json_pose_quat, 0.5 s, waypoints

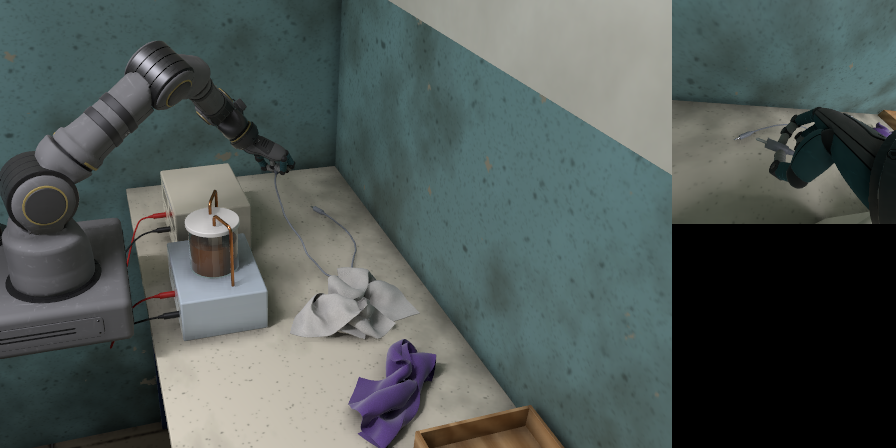R 519 325 130, 22 33 -92, 80 -60 -3, 1, tips 14 28 90, 19 47 91, 5 37 53. Base. Camera 178 -1083 836, 28 82 -50, 95 -30 4
{"arm": {"position": [0.519, 0.325, 0.130], "rotation": [0.103, -0.877, -0.435, -0.177], "gripper": 0.001, "thumb": [0.014, 0.028, 0.090], "index": [0.019, 0.047, 0.091], "middle": [0.005, 0.037, 0.053]}, "base": [0.000, 0.000, 0.000]}

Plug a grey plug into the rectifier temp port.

{"arm": {"position": [0.496, 0.279, 0.154], "rotation": [0.056, -0.950, -0.239, -0.192], "gripper": 0.000, "thumb": [0.017, 0.038, 0.085], "index": [0.018, 0.038, 0.087]}}
